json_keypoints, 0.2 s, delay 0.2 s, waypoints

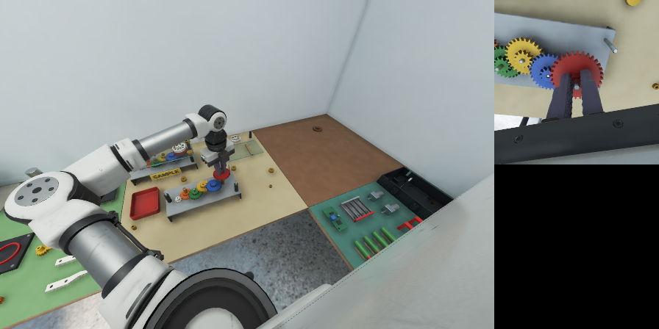R 678 -133 126, -1 0 -100, 29 -96 0, 12. Base. Camera 244 -35 594, 64 -31 -71, -43 -90 0
{"arm": {"points": [679.1, -133.0, 245.6, 673.9, -117.7, 125.6, 683.1, -148.8, 125.6]}, "base": [0.0, 0.0, 0.000]}

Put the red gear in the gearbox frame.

{"arm": {"points": [679.7, -132.5, 231.1, 676.7, -123.2, 111.1, 682.5, -142.8, 111.2]}, "base": [0.4, -0.3, 0.000]}
